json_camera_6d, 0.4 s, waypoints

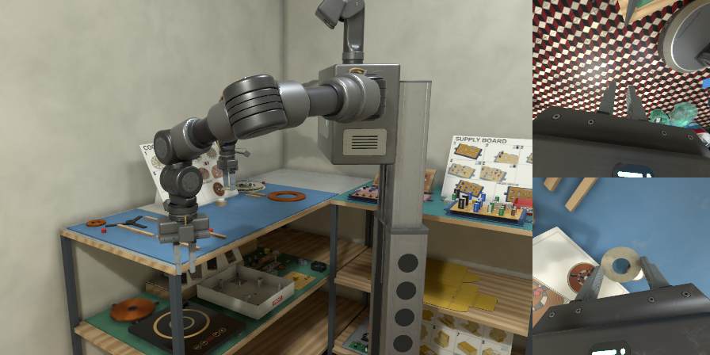R -157 36 1798, 4 97 22, 44 18 -88, 66. L -187 209 977, 1 98 20, 94 -7 33, 20. Base. Camera 1312, -1 -98 -20
{"right": {"position": [-0.157, 0.036, 1.798], "rotation": [0.897, -0.132, 0.422, 0.440, 0.179, -0.880], "gripper": 0.066}, "left": {"position": [-0.187, 0.209, 0.977], "rotation": [-0.341, -0.187, 0.921, 0.940, -0.074, 0.333], "gripper": 0.020}, "base": [0.000, 0.000, 0.000]}

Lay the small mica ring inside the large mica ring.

{"right": {"position": [-0.102, -0.001, 1.927], "rotation": [0.891, -0.116, 0.439, 0.453, 0.174, -0.874], "gripper": 0.057}, "left": {"position": [-0.187, 0.209, 0.977], "rotation": [-0.341, -0.187, 0.921, 0.940, -0.074, 0.333], "gripper": 0.020}, "base": [0.000, 0.000, 0.000]}
